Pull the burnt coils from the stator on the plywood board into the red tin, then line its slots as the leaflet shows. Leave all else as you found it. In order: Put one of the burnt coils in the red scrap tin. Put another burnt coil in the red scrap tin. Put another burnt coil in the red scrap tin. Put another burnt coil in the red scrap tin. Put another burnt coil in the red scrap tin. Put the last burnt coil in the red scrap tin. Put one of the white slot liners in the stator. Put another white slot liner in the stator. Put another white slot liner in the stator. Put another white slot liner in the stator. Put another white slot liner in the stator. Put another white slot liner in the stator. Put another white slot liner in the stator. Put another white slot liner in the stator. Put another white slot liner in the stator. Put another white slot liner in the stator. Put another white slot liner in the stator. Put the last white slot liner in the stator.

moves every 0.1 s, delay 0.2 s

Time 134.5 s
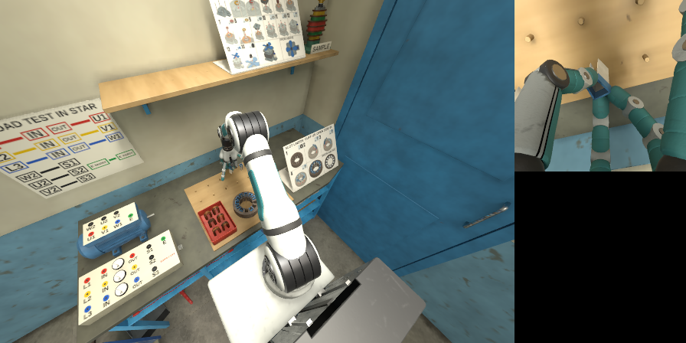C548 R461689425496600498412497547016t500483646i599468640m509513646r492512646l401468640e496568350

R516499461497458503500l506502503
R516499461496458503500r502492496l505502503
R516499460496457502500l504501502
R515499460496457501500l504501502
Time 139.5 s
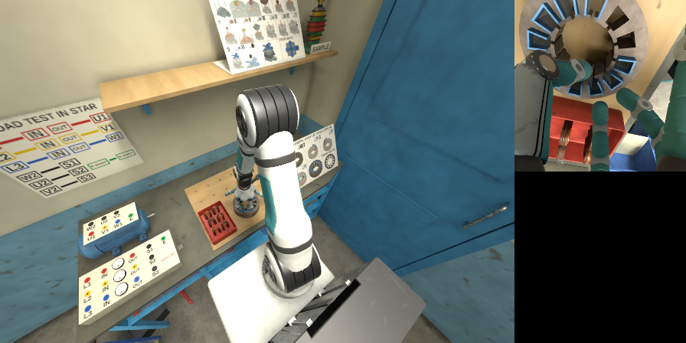C548 R484695377499600502479501402035t500474646i607466635m515521646r485521646l391464633e504545328

R494500545500541500500
R494499545500542500500i505498495
R495499545500542500500
R494499545500542500500l499500500
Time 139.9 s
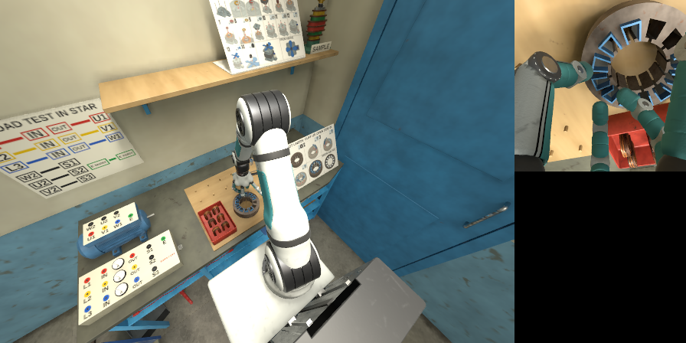C548 R482695393500600501432501427035t500475646i607465634m515521646r485521646l388464630e503550335

R494499545500541500500
R494499545500541500500i502500498
R494499544501542500500
R494499544501542500500
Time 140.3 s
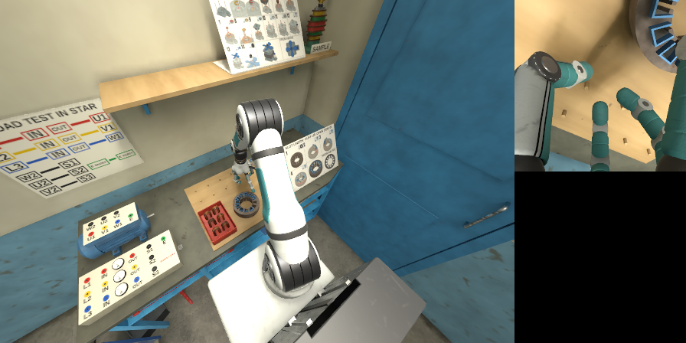C548 R479695415501600500401501488035t500475646i609464633m515521646r485521646l387463629e501562347

R494499545501542501500i506498495
R494500545501541501500
R494502544501540501500
R495505540500537500500
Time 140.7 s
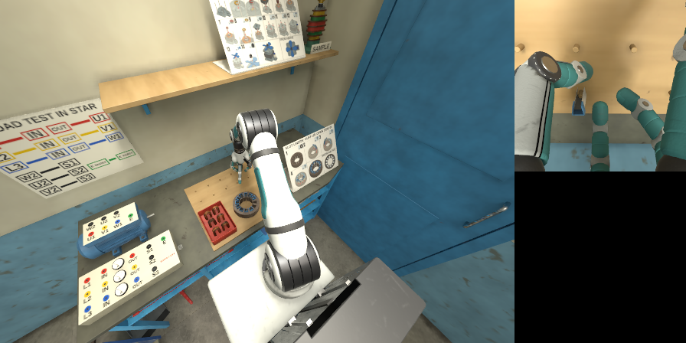C548 R476694435500600500412501548035t500475646i608465634m515521646r485521646l387463629e500575356

R497511527500526500500
R498515514501514501500i502499498
R499511504
R500503500501501500500
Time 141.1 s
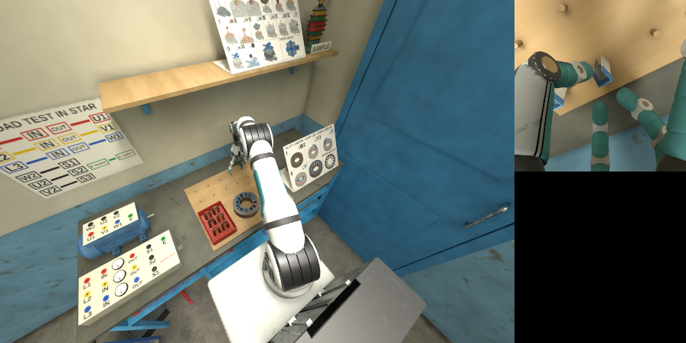C548 R474697448501600499441501581035t500475646i611464631m515521646r485521646l387463629e499588362

hold
hold
R500509500t500501500m499499500r501499500
R500518500t500504500m498497500r503497500
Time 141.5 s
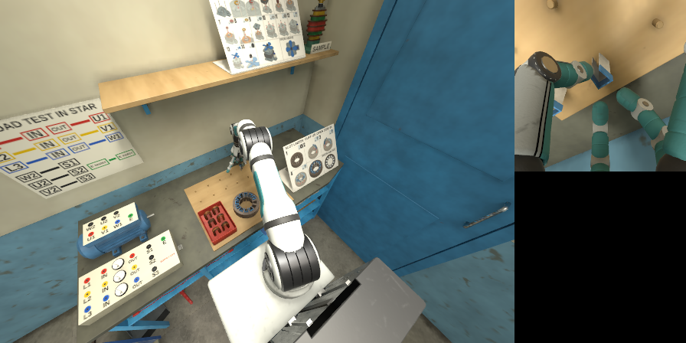C548 R474700450500600500445500583035t500475646i613463629m515521646r485521646l387463629e499591363

R500515499501499500500
Rt500504500m497497500r502496500
Rt500504500m497497500r502496500
Rt500504500m497497500r502496500
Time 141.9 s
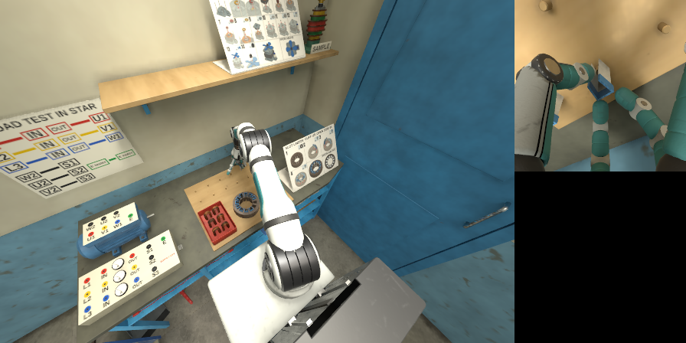C548 R473706450500600500444500583029t500478646i613463629m514519646r487518646l387463629e499594364

Rt500504500m498496500r503496500
Rt500504500m498496500r503496500
Rt500499500m498496500r501500500
Rt500502499m499499499r501498499
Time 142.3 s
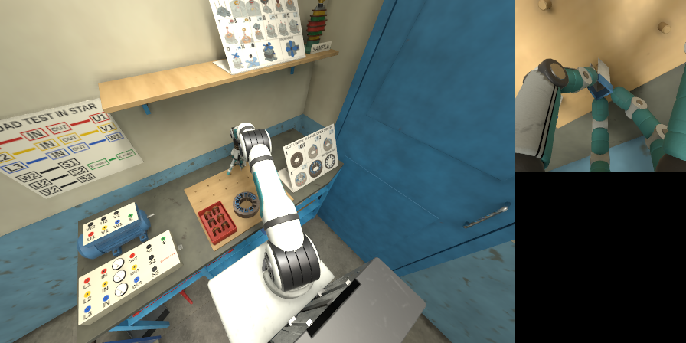C548 R473706450500600501444500583021t500482646i613463629m511516646r489515647l387463629e499593364

R501498499t500506496i498501502m497496497r503495496l502501502
R501491499t500511495i495502505m496495496r505493496l506502505
R501482498500501500500t500508496i493502506m497496497r504495497
R502469495500504500500i493502506m498496498l506502505
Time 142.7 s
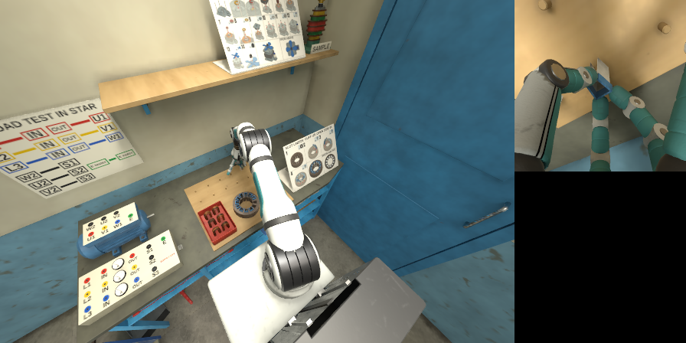C548 R473705450500600501444500583019t500482646i613463629m510514646r490514647l387463629e499593364

R503462489501510500500i494502505r503494497l506502505
R507468477502523499500i494502505m498495498l506502505
R511482464502534498500t500507496i494502504m497494497l506502504
R513492458503540497500t500508496r503492496l506502504
